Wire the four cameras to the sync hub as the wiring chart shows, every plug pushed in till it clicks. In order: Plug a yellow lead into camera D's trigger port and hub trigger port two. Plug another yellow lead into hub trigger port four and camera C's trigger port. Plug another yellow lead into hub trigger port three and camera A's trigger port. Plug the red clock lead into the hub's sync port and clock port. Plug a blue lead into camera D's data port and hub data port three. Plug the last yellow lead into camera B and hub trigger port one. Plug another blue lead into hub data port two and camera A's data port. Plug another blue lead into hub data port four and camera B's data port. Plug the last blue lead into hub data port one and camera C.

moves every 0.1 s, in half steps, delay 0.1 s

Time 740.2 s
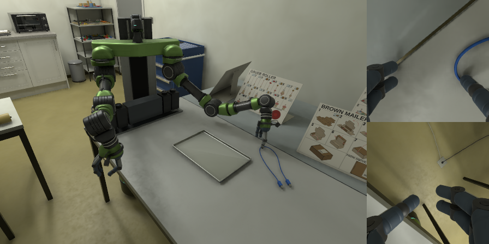C531 R422664411466594495407466486022t500480645i512519647m488518647e402628492 L619689508501600505491505401084t500553645i512452647m488451646e553665566

L502474476496506501500t500488493i500512490m500512490
L506484469496506501500t500488492i500513488m500513487
L508492463496506501500t500486486i500512487m500512488
L507498465t500487489i500511492m500511493
L507500467496504499500t500488492i500510495m500511496
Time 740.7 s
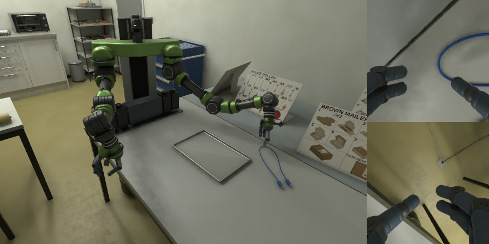C531 R422664411466594495407466486022t500480645i512519647m488518647e402628492 L621685502500600502486502401051t500536635i512468633m488468633e555659563

L505502474496504499500t500490497i500509499m500509499
Li500505500m500506499
Lt500495500i500505500m500505500
L498496500t500495500i500504500
Lt500497498i500502499m500502499
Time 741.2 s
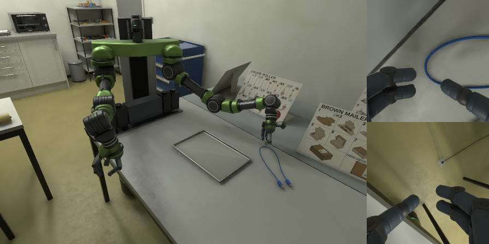C531 R422664411466594495407466486022t500480645i512519647m488518647e402628492 L622686498500600501484501401028t500524630i512479631m488479631e556655561

Lt500498500i500502500m500501500
Lt500497499i500502499m500503499
Lt500499500i500501500m500501500
Lt500499500
hold
L500498502t500500501
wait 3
L499512504500494500500
L501526504500488502500
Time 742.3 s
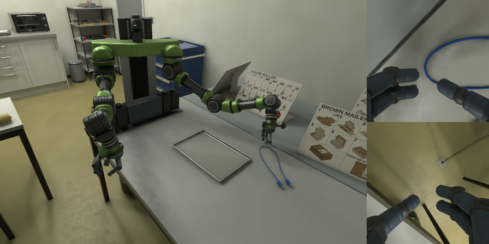C531 R422663411466594495407466486022t500480645i512519647m488518647e402628492 L622686498500600501484501401021t500520630i512481630m488482630e556655561

L500540506500486502500
L500542506500490500500
L499536506498494500500
L497524503
hold
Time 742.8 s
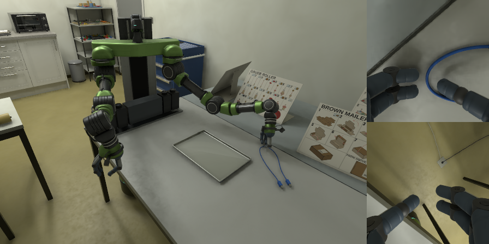C531 R422664411466594495407466486022t500480645i512519647m488518647e402628492 L623693499499600501491501400021t500520630i512481630m488482630e555659563

hold
L498500501
hold
Lt500501500
Lt500496500i500504500m500504500
L498500501t500495500
L498500501502500499500i500505500m500504500
